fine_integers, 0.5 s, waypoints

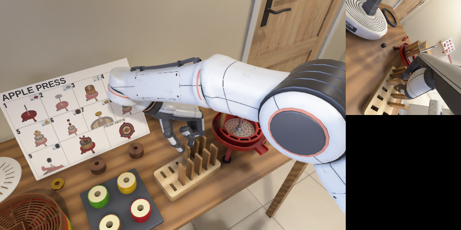R 572 258 115, -33 -17 -93, 45 -89 1, 4, tips 22 48 176, 22 85 178, 8 62 105, -14 57 93, -31 56 84. Base. Camera 95 372 711, 72 -11 -69, -15 -99 0
57241,25776,11521,29152,6971,-5573,427,2154,4789,17625,2210,8497,17815,845,6196,10518,-1385,5737,9340,-3056,5564,8440,0,0,0

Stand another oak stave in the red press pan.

57245,25760,11555,29171,6964,-5554,0,2154,5189,17625,2310,7768,17828,826,6253,10446,-1387,5746,9332,-3035,5574,8445,0,-8,1
